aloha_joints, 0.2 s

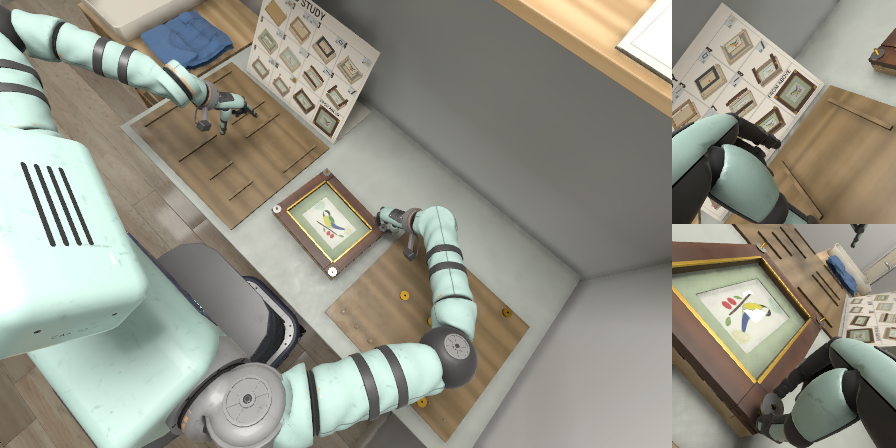R joints 77 55 -85 75 145 -60 -56, 538 -171 64, 0 0 -100, 1 100 0, 10, tips 12 23 105, 13 54 106, 5 36 61. L joints 80 94 -86 130 69 -54 77, 449 288 160, 0 0 -100, -98 18 0, 60, tips 13 10 103, 13 -89 104, 5 -36 62. Torso joints 250. Base. Camera 183 -228 871, 31 18 -93, 68 -73 8
[1.400, 1.643, -1.502, 2.270, 1.205, -0.937, 1.339, 0.75, 0.013, 0.010, 0.103, 0.013, -0.089, 0.104, 0.005, -0.036, 0.062, 1.348, 0.953, -1.483, 1.314, 2.524, -1.042, -0.983, 0.12, 0.012, 0.023, 0.105, 0.013, 0.054, 0.106, 0.005, 0.036, 0.061, 0.250, 0.000, 0.000, 0.000]

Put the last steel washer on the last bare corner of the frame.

[1.404, 1.646, -1.501, 2.272, 1.210, -0.939, 1.337, 0.75, 0.014, 0.010, 0.104, 0.013, -0.089, 0.103, 0.005, -0.036, 0.063, 1.333, 0.951, -1.455, 1.315, 2.502, -1.053, -0.965, 0.08, 0.012, 0.025, 0.104, 0.013, 0.052, 0.105, 0.005, 0.036, 0.061, 0.249, 0.000, 0.000, 0.000]
